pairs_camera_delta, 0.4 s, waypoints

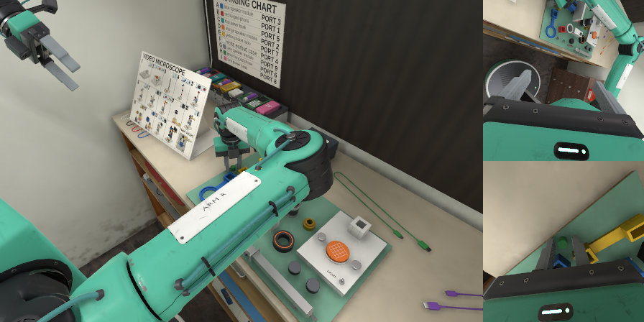R -28 20 898, 3 73 68, 99 -13 11, 30. L -378 -190 578, 64 69 34, 55 -9 -83, 110. Camera 651, -3 -73 -68

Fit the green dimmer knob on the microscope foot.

R: position x=+0 y=-1 z=-1 rotation rx=+0.0 ry=-0.3 rz=-0.6 grip=-30 | L: position x=+0 y=+0 z=+0
